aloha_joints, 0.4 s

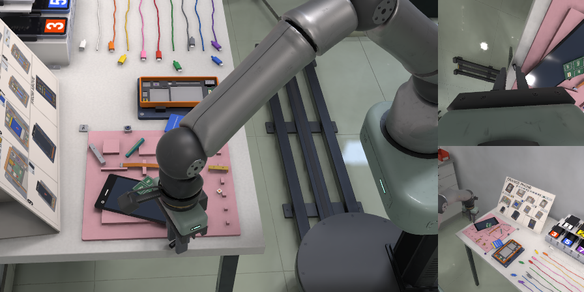R joints -23 43 7 80 -6 57 7, 582 278 22, 0 0 -100, 40 -92 0, 20. Torso joints 414. Camera 645 898 918, -13 -68 -72, -99 10 8
[-0.398, 0.756, 0.119, 1.399, -0.096, 0.994, 0.125, 0.18, 0.414]

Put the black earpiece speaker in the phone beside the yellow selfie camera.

[-0.507, 0.756, -0.053, 1.396, 0.045, 0.992, 0.760, 0.18, 0.414]
